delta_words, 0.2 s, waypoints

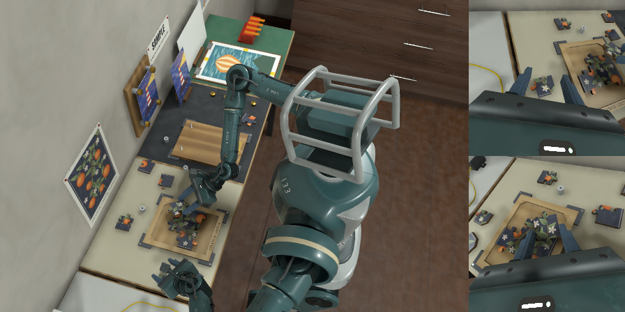R -150 1333 708, -72 65 -25, -33 1 95, 48. L -197 1320 471, -57 64 51, 67 0 75, 58. Base. Camera 1391, 1 83 56, 100 -2 0

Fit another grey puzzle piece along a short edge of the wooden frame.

R left 18 down 1 near 7 ccw 15 close 8 L right 0 B500500500
